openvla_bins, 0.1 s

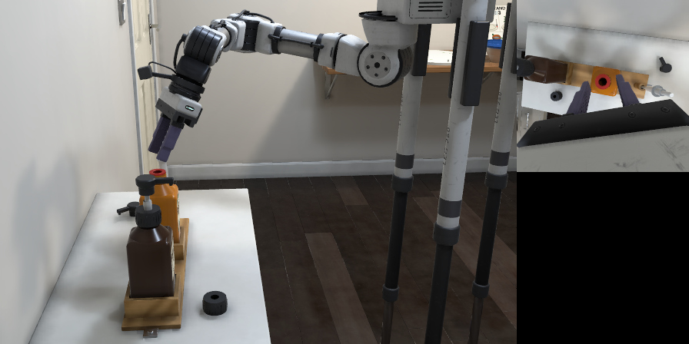R -197 -42 1217, -41 90 13, -43 -32 84, 47. Base. Camera 619, 0 -94 -35

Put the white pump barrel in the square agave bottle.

136 117 134 126 130 134 109 128 128 128
